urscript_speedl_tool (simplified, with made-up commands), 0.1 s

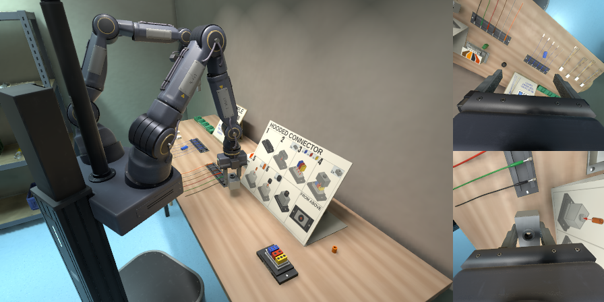R 0 601 907, -2 100 0, 96 2 29, 42. L -190 300 1261, 0 100 0, -81 0 59, 110. Base. Camera 669, -2 46 89, 100 4 0

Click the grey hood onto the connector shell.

right: speedl(in_tool([-0.270, 0.011, -0.040, 0.04, 0.01, -0.13]), a=5)
right: rq_move(181)
left: speedl(in_tool([0.000, 0.000, 0.000, 0.00, 0.00, 0.00]), a=5)
left: rq_move(0)
set_base([0.000, 0.000, 0.00])
